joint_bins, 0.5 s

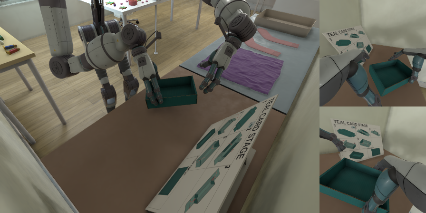R joints 34 15 -36 121 -14 -90 78, 643 -32 93, 30 28 -91, 81 -59 9, 119, tips 20 -18 148, 30 132 153, 6 129 155. L joints 77 48 -64 88 108 -54 -11, 727 129 152, -33 -43 -84, -73 68 -6, 119, tips 21 37 137, 30 -152 137, 6 -152 139. Torso joints 496. Base. Camera 1136 -378 596, -57 41 -71, 57 82 2

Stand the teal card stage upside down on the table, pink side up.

109 138 153 145 153 186 148 243 129 127 128 128 128 128 128 128 128 109 125 152 115 180 124 132 255 128 123 131 128 131 130 128 130 129 128 128 128 128
